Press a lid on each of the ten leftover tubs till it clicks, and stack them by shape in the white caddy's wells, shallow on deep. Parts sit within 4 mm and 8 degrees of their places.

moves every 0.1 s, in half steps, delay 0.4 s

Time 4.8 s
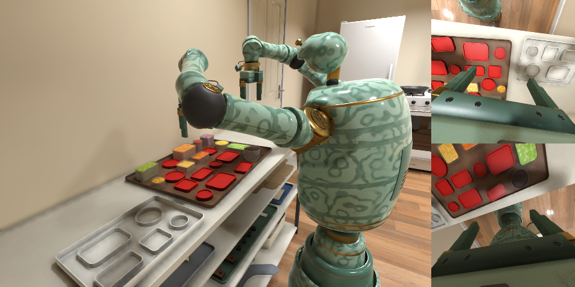C519 R537546506500600499566500575110e597503544 L483559439501600500434501425110e493524372

hold
R500506500 L500506500
R498522501e498514504 L498520501e498516501
R499538503e497528507 L498538501e498528501
R499548503499500498500e495540510 L498548501e499534498
R498546501e493542512 L500546500e501532497
R503538498e493538512 L502538496e502528496
R505524497e497530507 L504524495e503522498
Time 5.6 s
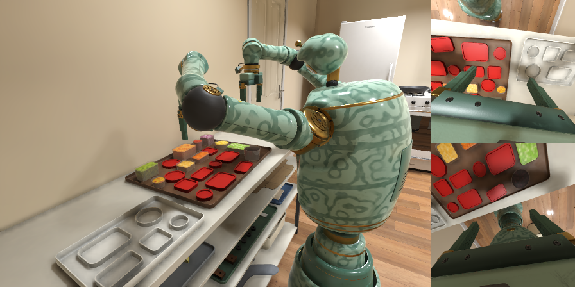C519 R536549506500600499566500575110e597505544 L483562439501600500434501425110e493526372

R505508497501500502500
R503500498
hold
L503500498
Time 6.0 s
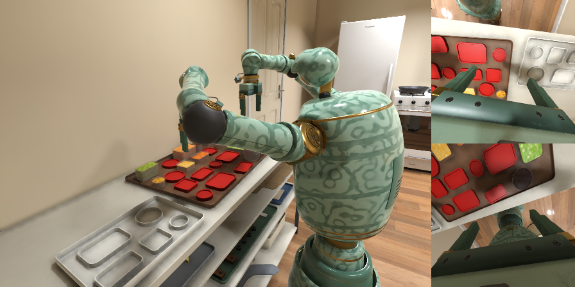C519 R536559506501600499566500575110e596515547 L483572439501600500434501425110e493534370

hold
hold
B503499497
B507498491
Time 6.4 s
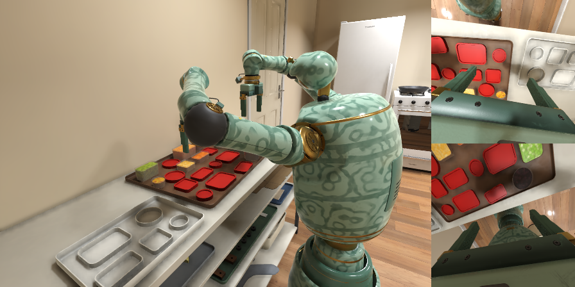C519 R537559506500600499566500575110e596515547 L483572439501600500434501425110e494534370

B512497485
B516497481
B519496477
B521495474
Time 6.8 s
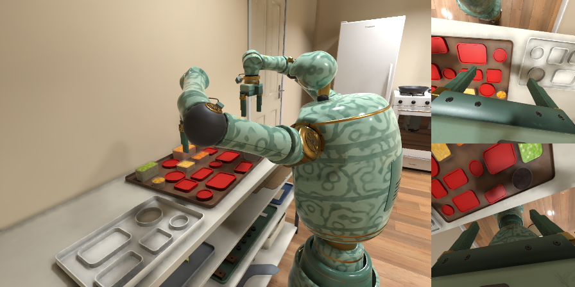C519 R537559507500600500566500575110e596515547 L483572440501600500434501425110e493534371

B522494473
B523494472
B522495473
B520495476
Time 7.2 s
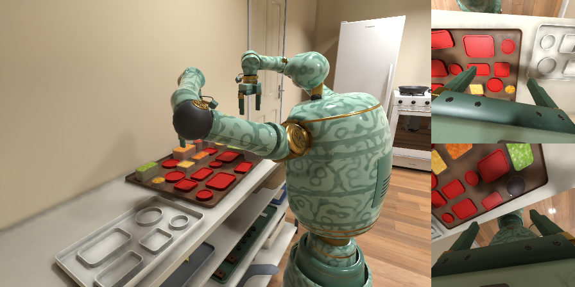C519 R537559519500600499572500570110e599515556 L478573457501600500428501430110e483534388

B517495479
L502498499 B514497484
B509498489
B504499495
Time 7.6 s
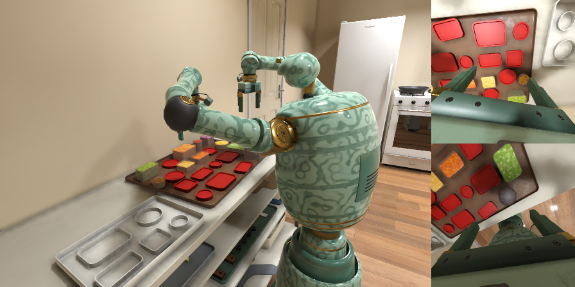C519 R538559532500600499576500565110e602515563 L475573474501600500424501435110e476534402

hold
R502498496
hold
hold
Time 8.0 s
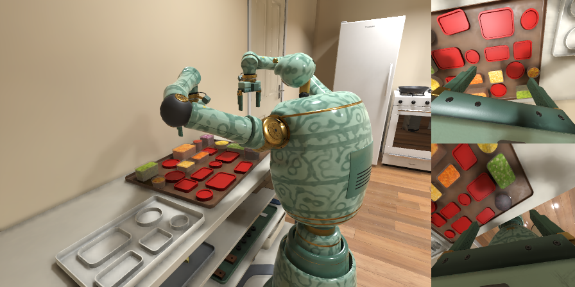C519 R539559540500600499579500561110e605515569 L474573485501600500421501439110e471534415

hold
hold
R524500515500504500500 L507496507500506500500
R547500536503508501500 L515498519501512502500
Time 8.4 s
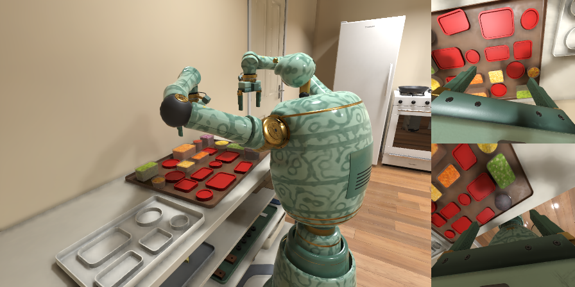C519 R539559539500600499579500561110e605515569 L474572484501600500421501439110e471534415

R568498554501512502500 L527514535499522503500e488502534
R578498559500514500500 L535532547500530500500
R582500561499514498500 L539542553500534500500
R583500563499514498500 L539546553500536500495
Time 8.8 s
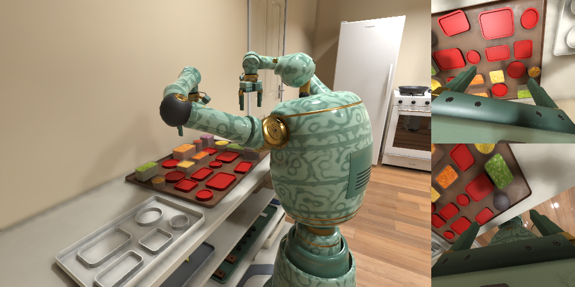C519 R544559543500600500581500559110e610515571 L475572486501600500418501442110e471533416

R585498562500514500500 L542546554502538499500
R583498563502514499500 L542544554502536499500
R582498561501514497500 L541544552502536499500
R582500561501514497500 L541544552502536499500
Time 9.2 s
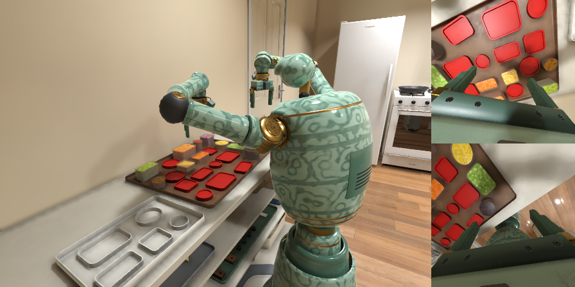C519 R559559555499600500586501552110e624517577 L481579495500600499408499460110e468534425

R582500561499514498500 L540544555502536499500
R583498563500514500500 L540544555503536501500
R583498563502514499500 L540546555503536501500
R582498561501514497500 L541544552502536499500
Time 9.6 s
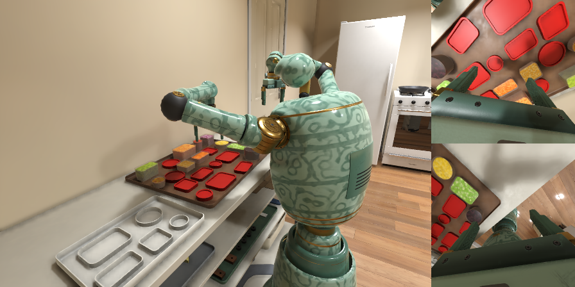C519 R576559568499600500591501542110e644521580 L490589507500600499401500487105e466535438

R582498561501514497500 L541544552500536500500
R579500561502514499500 L539544553503536501500
R568500554502512499500 L539544553503536501500
R552498540502510499500 L538542552502534499500
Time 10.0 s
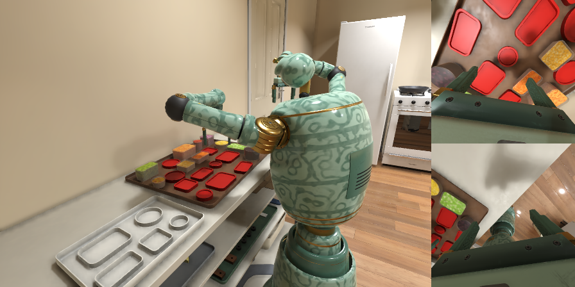C519 R594559582499600500594501533110e662526578 L498599519500600500401500513105e466539454

R528498522 L532536546502530499500
L524528534503522501500
L514514517501512502500
L505504504
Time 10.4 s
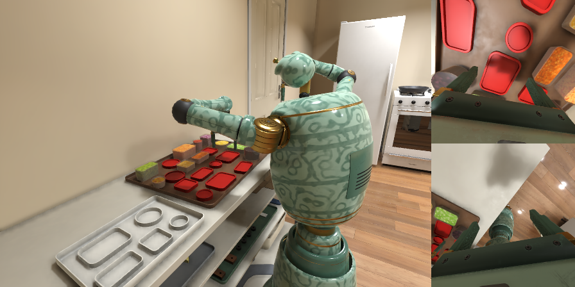C519 R610560594499600500597501524110e674532575 L507608531500600500408500539105e468545469

R502498499
L499500498502500499500
hold
L500498500
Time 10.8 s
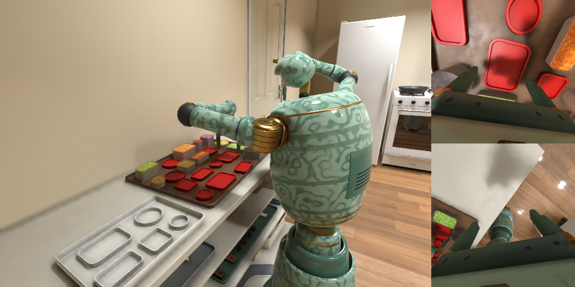C519 R612560596500600500597500522110e676533574 L511613537500600499414500552105e471550478

L500500500
L493512497
L488524496498500501500
L492528495
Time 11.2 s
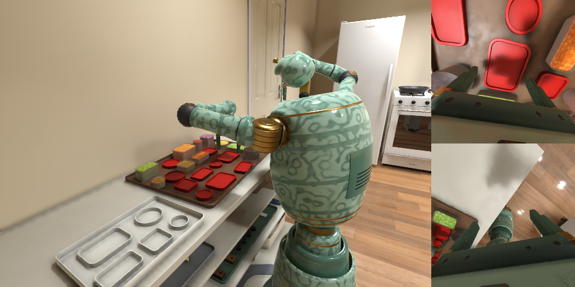C519 R612559596500600500597500522110e676532574 L511613537500600500414500552105e471551478

L499528498
L502528499
L502526499
L499514498
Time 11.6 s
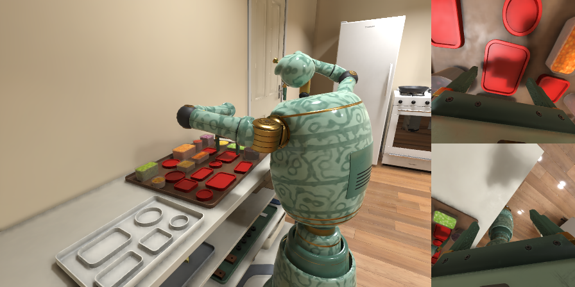C519 R612559596500600500597500522110e676532574 L509617536500600499414500552105e471552477

L499504498
hold
L502500499500500500460
L502498499500500500460
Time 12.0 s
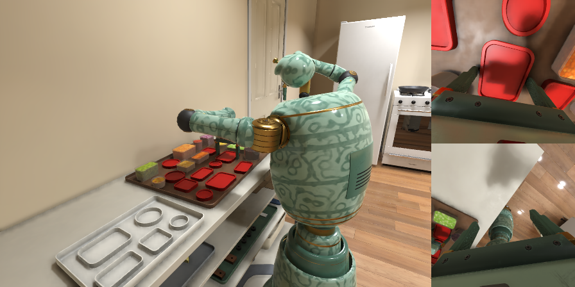C519 R612559596500600500597500522110e676532574 L509623536500600499414500552105e471556478

L500498500500500500460
L500498500500500500490
L502500499500500500490
L502500499501500502490
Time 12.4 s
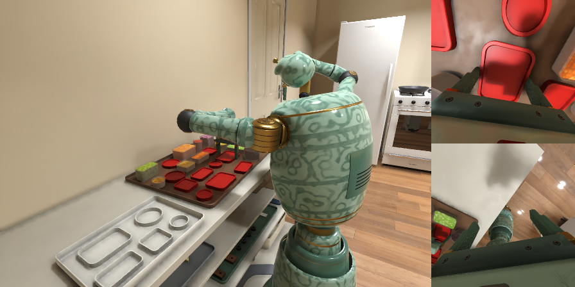C519 R612559596500600500597500522110e676532574 L509623536500600499414500552093e470557478

hold
hold
hold
hold
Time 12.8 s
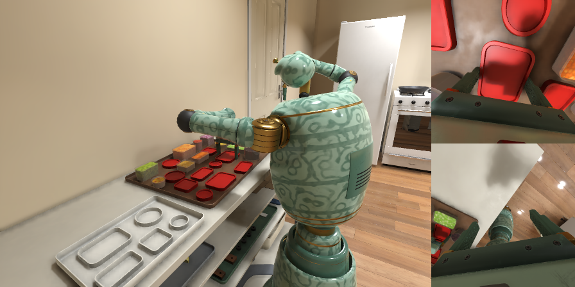C519 R612559596500600500597500522110e676532574 L509623536500600499414500552093e470557478

L496472500501500497500
L488448503
L468444509
L445452518
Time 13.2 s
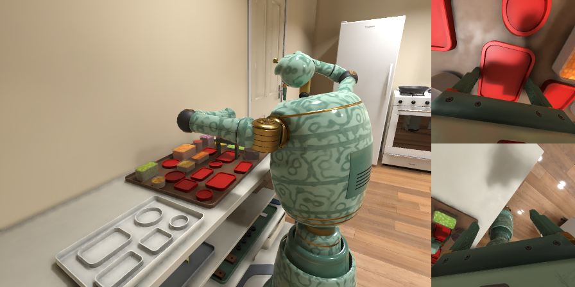C519 R612559596500600500597500522110e676532574 L509623536499600500414500552093e471557478

L425462527
L411470531
L405472533501500502500
L403474531
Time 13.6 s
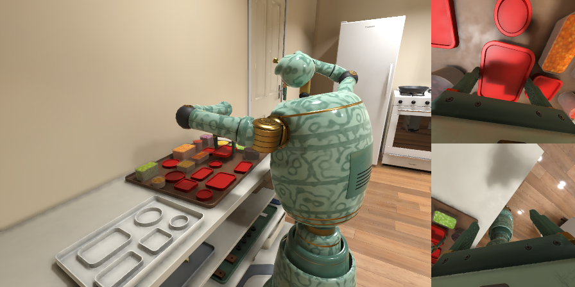C519 R612559596500600500597500522110e676532574 L502612538501600500414501552093e470551475

L403476531
L406478531
L420482527
L439486520
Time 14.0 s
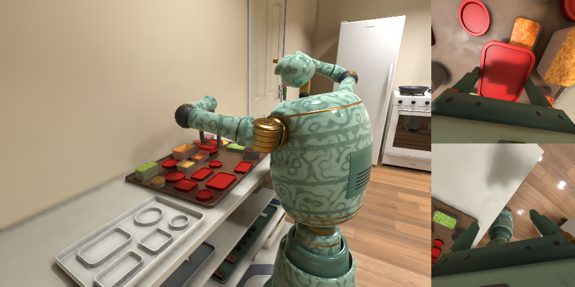C519 R612559596500600500597500522110e676532574 L485607544501600500415501552093e470551474

L467490512
L490496504
hold
hold
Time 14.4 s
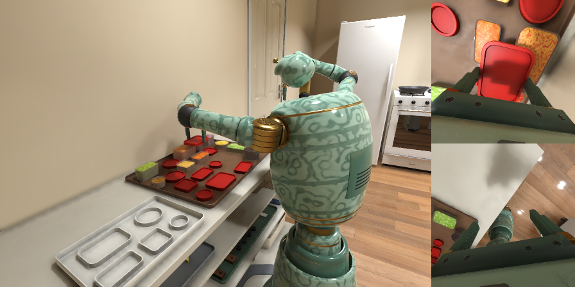C519 R612560596500600500597500522110e676532574 L466603550501600500415501552093e472552478

L471500492
L444502486
L439506487
L452512488
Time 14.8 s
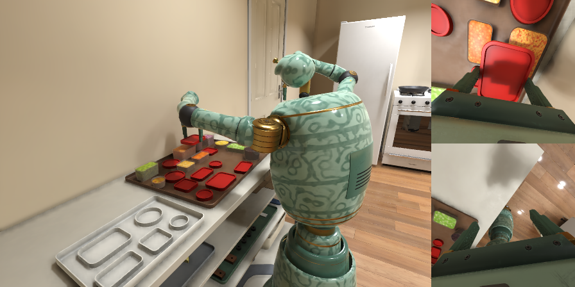C519 R612559596500600500597500522110e676532574 L464602551500600500415500552093e472552480

L472520494
L486530497
L497534499501500502500
L499532498
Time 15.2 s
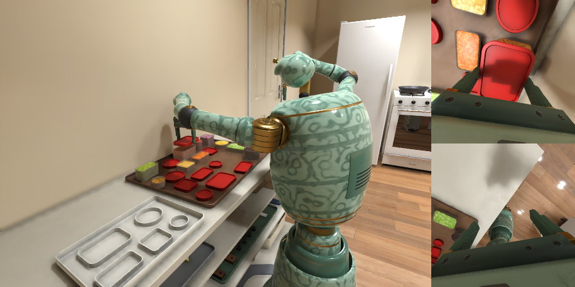C519 R612559596500600500597500522110e676532574 L453603549501600500415501552093e472554480

L502530499
L502528499
L502530499
hold
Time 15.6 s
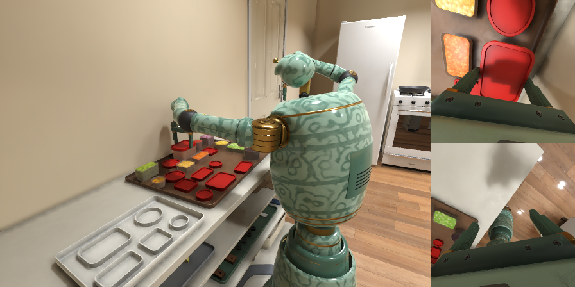C519 R612560596500600500597500522110e676532574 L450610548500600500415500552093e471557480

hold
hold
L499508498
L500486496
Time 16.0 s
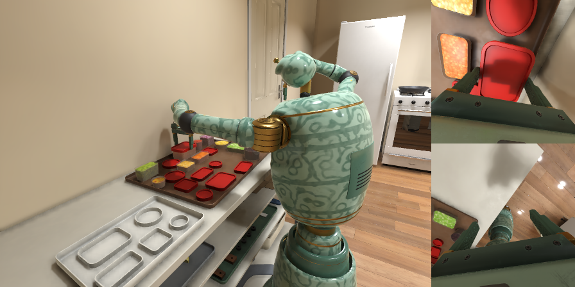C519 R612559596500600500597500522110e676532574 L450611548500600501415499552093e471559480

L497462488
L495440474
L492444446e479464449
L484456420500502500500
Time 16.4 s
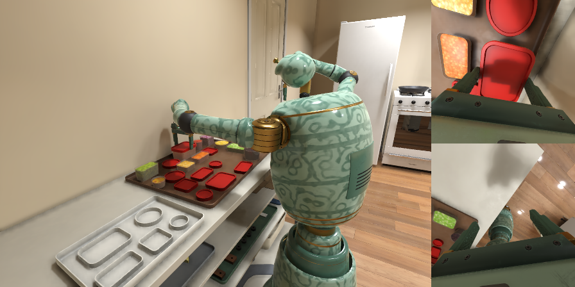C519 R612560596500600500597500522110e676533574 L450611548500600500415500552093e471559479

L478464402
L476468396
L478470395
L478472395
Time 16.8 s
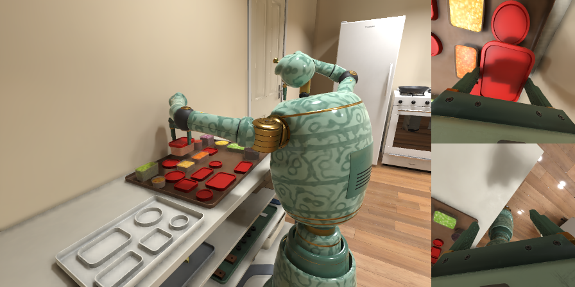C519 R612559596500600500597500522110e676532574 L449601540500600501415499552093e469554473

L477480394
L477486394497502499500
L477492394
L479496393500502500500
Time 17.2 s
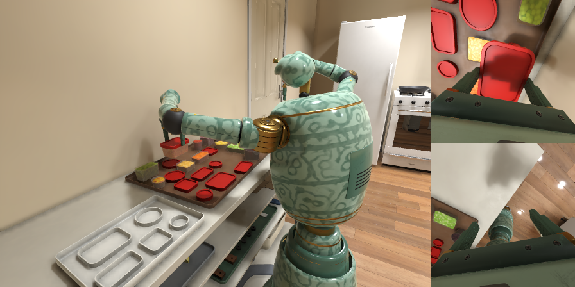C519 R612559596500600500597500522110e676532574 L444595518500600501415499553093e463551452

L479498393
L476500392
L476502392
L476504392
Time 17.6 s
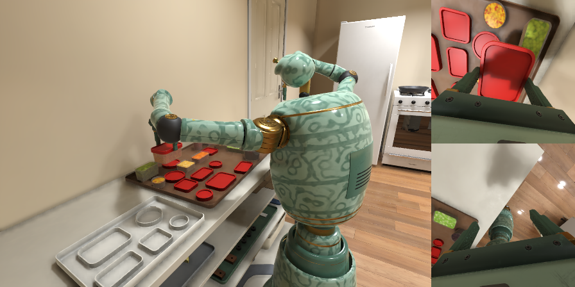C519 R612559596500600500597500522110e676532574 L440593496500600500416500554093e462552432

L477504394
L477506394498502501500
L479506393
L478506391
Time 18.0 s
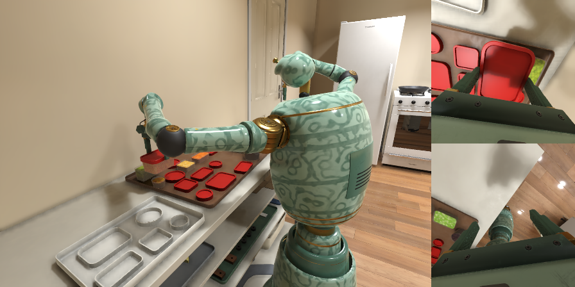C519 R612559596500600500597500522110e676532574 L434595470500600501416499554093e468558409

L476504392
L477504394500502500500
L477506394e528520463
L476506392e526522469
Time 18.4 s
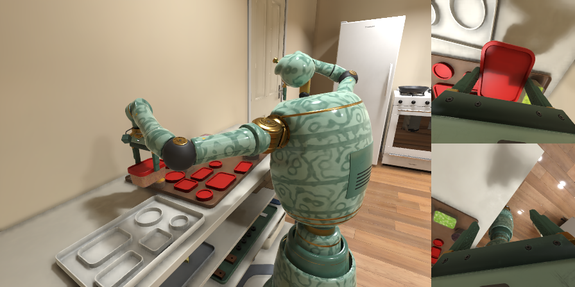C519 R612559596500600500597500522110e676532574 L430596447499600500416499555093e475562395

Re499502503 L477506394e523520476
Re501492497 L478504395e519516481
L479504393e515508483
L479506393498502501500e511504488
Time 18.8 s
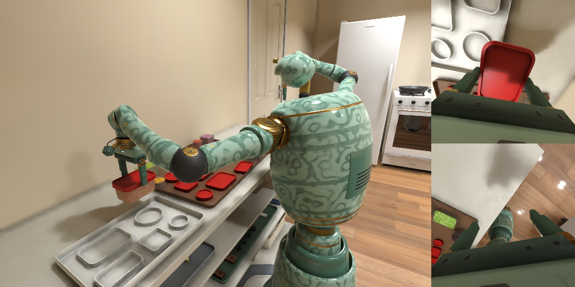C519 R612560596500600500597500522110e676532574 L425598427500600501417499556093e480565389

L476506396
L478504398
L482502412
L486502430
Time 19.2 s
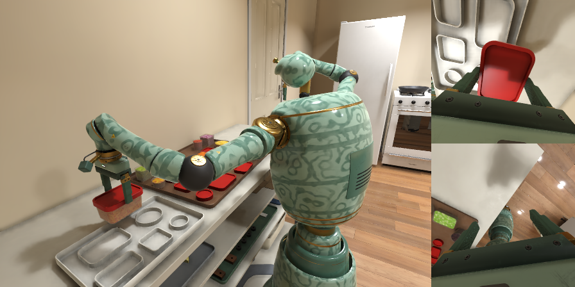C519 R612559596500600500597500522110e676532573 L421600404500600501417500556093e485569384

L492498462
hold
hold
hold
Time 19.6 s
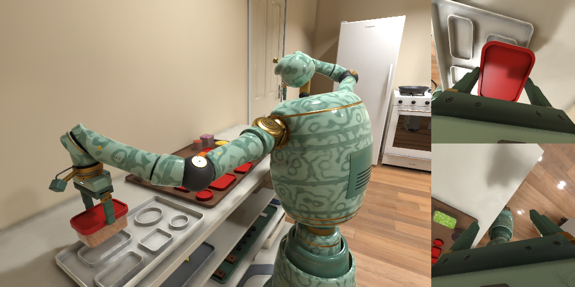C519 R612559596500600500597500522110e676532573 L417602384500600501417500556093e485569384

L500498500
hold
L506502501
L514512500
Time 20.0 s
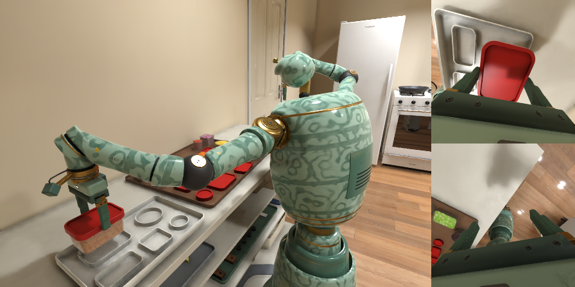C519 R612559596500600500597500522110e676532573 L416602381500600500417500557093e484569385

L518522498
L511530498e512520492
L503532501e506520498
L500530500
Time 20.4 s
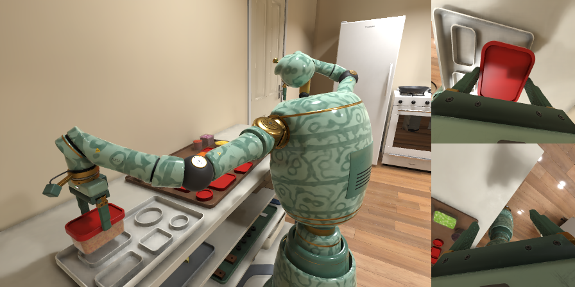C519 R612559596500600500597500522110e676532573 L417603381500600500417500556093e485569384

L502520499
L502508499
hold
hold
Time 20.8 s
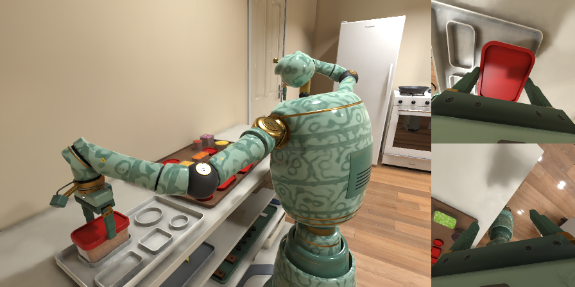C519 R612559596500600500597500522110e676532573 L418610381500600500418500557093e488573382

hold
L501504497498500501511
hold
L500504500
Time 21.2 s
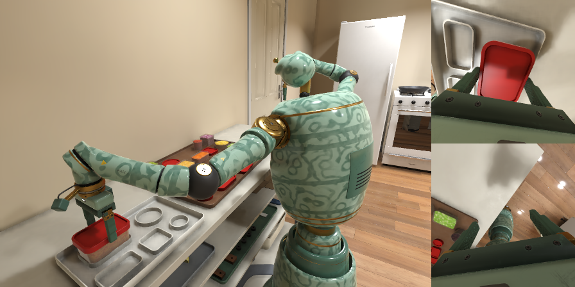C519 R612560596500600500597500522110e676532573 L419612381500600501418500557093e488574382

L500500500500500500500
hold
hold
L503474505
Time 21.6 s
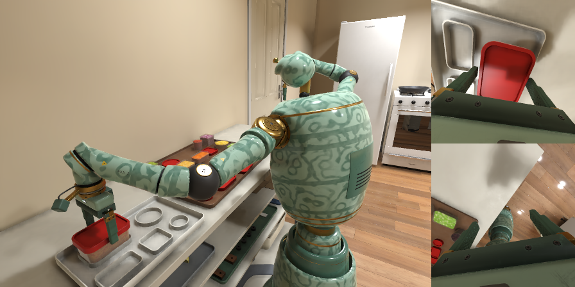C519 R612559596500600500597500522110e676532573 L419612381500600500418500557104e488574382

L507454515
L517460541
L527478568
L534492587e512500490
